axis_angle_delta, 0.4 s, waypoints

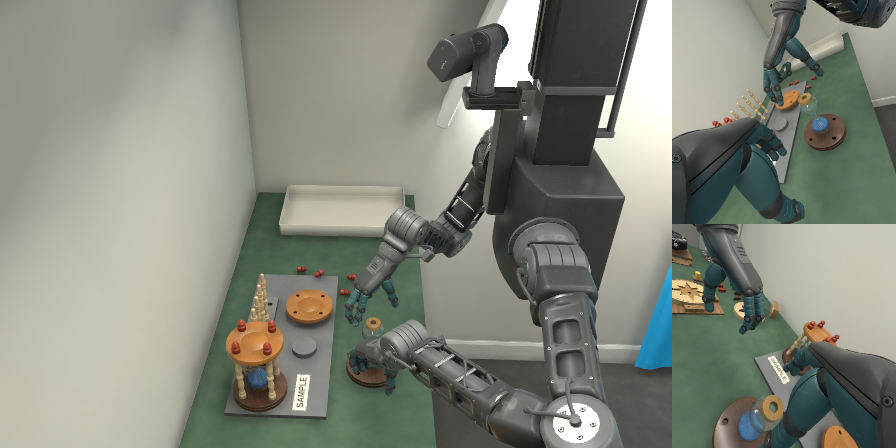R 353 30 192, -4 4 -100, 84 54 -1, 96, tips 15 -11 123, 23 103 125, 7 106 126, -10 39 70. L 347 218 176, 0 -1 -100, -57 82 -1, 66, tips 15 -7 124, 21 -87 126, 4 -88 125, -12 -88 122. Base. Camera 373 1136 1184, 5 -83 -56, -100 -5 -1

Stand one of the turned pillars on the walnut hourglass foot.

right position: 2.3 -1.1 0.2; rotation: -0.01 0.04 -1.00 0.5; gripper: 7.6; thumb: 0.0 1.5 0.1; index: 0.0 -1.2 0.0; middle: 0.0 -1.2 0.0; ring: 0.0 0.1 -0.4
left rotation: -0.40 0.05 0.92 0.1; gripper: 6.6; thumb: 0.0 0.1 0.0; index: 0.1 0.0 0.0; middle: 0.0 0.0 0.0; ring: 0.0 0.0 0.0
